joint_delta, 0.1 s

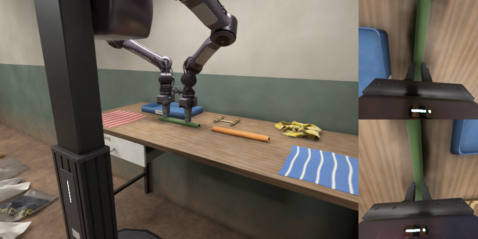R joints 61 17 -100 69 -62 -20 49, 453 -70 887, 0 0 -100, 100 1 0, 15. L joints 61 18 -101 70 -61 -19 50, 454 76 887, 0 0 -100, -100 -1 0, 15. Torso joints 945. Base. Camera -459 -627 1202, 80 54 -28, 56 -83 0

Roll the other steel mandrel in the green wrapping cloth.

R501496500490500504495500 L500497500494500502498500 B500500500
